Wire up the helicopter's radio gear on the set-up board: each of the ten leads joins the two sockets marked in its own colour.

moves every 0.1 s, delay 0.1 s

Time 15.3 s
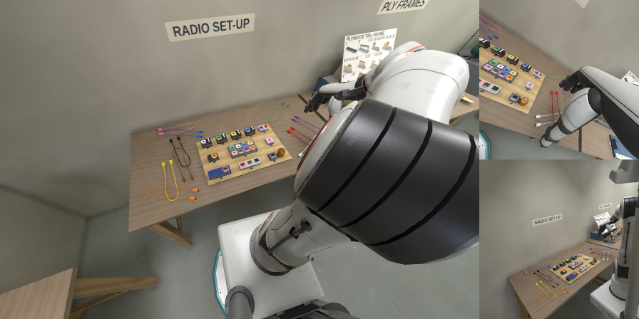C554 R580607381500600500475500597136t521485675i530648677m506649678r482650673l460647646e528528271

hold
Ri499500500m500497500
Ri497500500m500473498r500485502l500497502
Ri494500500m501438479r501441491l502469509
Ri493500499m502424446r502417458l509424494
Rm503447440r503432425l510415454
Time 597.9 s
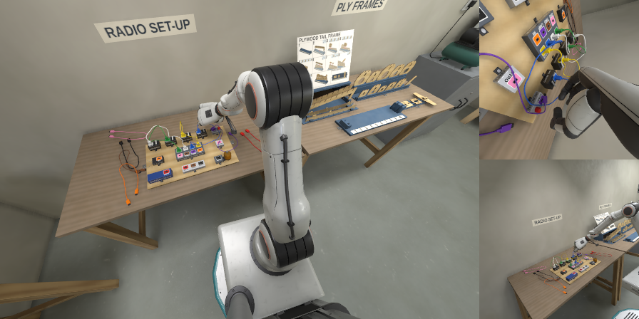C554 R460653435500574567401512487009t524544654i525590657m509560604r486556592l469556582e518540318

R501472500m500501502r500501502l501500502
R501483499i500499500
R501494499l501499501
Rl500499501
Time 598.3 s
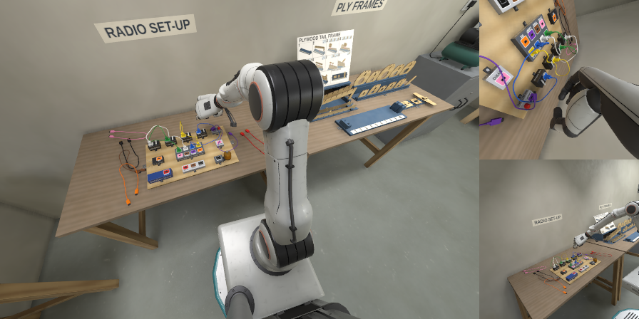C554 R460645435500574567402512487009t524545654i525589657m509561605r486557594l470556584e519539315

hold
Rt501501500 B501501500
B503509500
Rt500501500 B506523500
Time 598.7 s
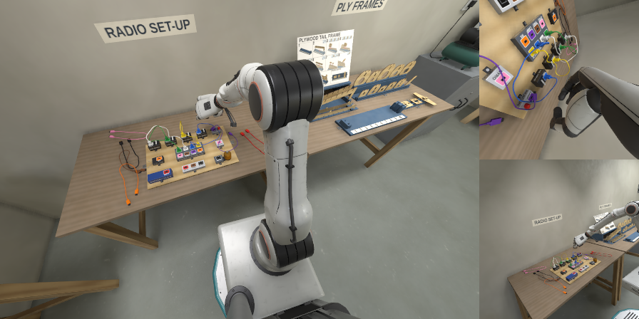C554 R460645435500574567401512487009t525545654i525589657m509561605r486557594l470555584e518539315

B510538500
B513546500
B513546500
B510539500
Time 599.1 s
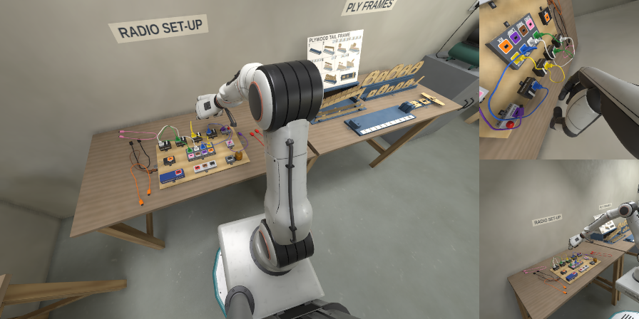C554 R460646435500574567402512487008t524546654i525589657m509561605r486557594l470555584e519539315

B506525500
hold
R504498500500500500500
hold
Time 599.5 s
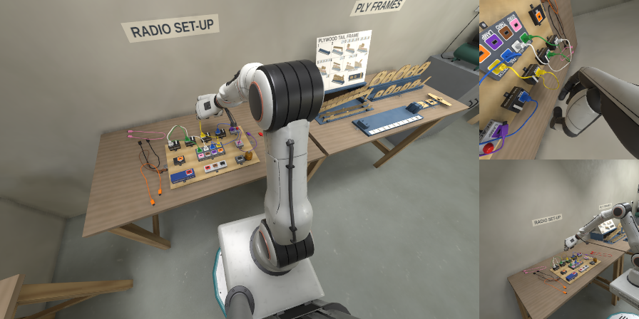C554 R461645435501574567402512488008t524546654i525589657m509561605r486557594l470555584e520538314

R499499499
hold
hold
hold
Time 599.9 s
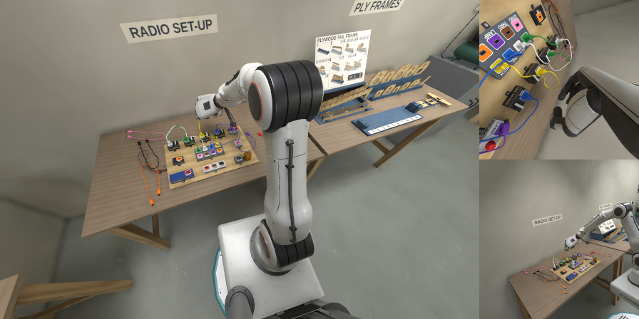C554 R460645435501574567402512488008t524546654i525589657m509561605r486557594l470555584e519539315

R503513500499501501500
R506526500497504502500
R514531503491511504500
R522526506486518507500
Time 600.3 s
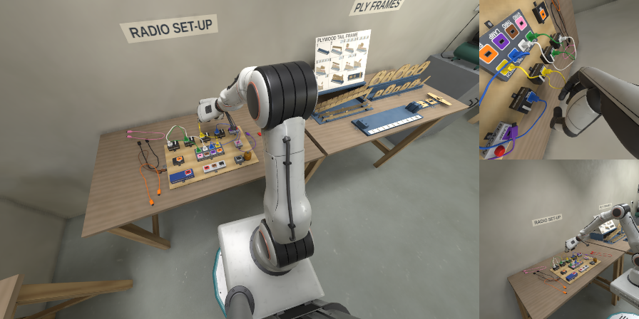C554 R462653435502577564401510492008t524546654i525589657m509561605r486557594l470555584e518540317

R525517506485520509500
R524507505486519508500
R523501505487518507500
R523500506487517507500
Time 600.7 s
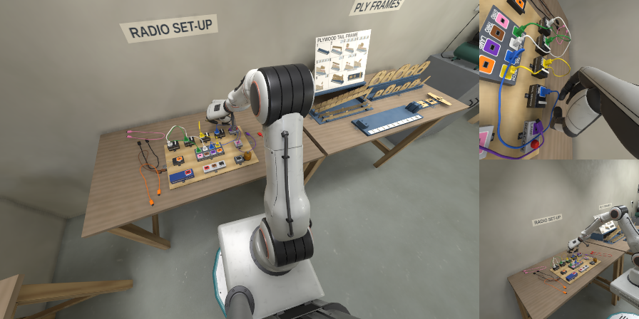C554 R472660437508590543402499520008t524546654i525589657m509561605r486557594l470555584e520543323

R523499506487517507500i500499500
R524497507488517506500
R524496506487517506500
R524497506487517507500
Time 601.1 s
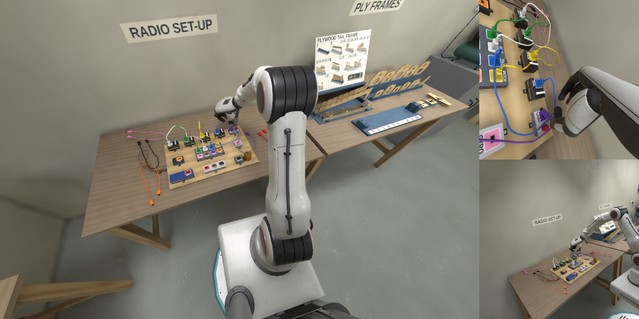C554 R483661439507597522411496545008t524546654i525588657m509561605r486557594l470555584e523545326

R524497506487518507500
R522497505488516506500
R518497504491512504500
R512498502494508503500
